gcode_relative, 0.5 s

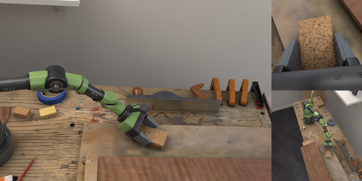R 427 -341 951, 36 -73 -58, -90 -43 0, 61. Camera -149 -812 1868, 52 49 -70, 72 -70 4

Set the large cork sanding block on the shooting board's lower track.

G91 G1 X-0.1 Y-0.6 Z-0.4 A0.0 B0.0 C0.0 S94.0
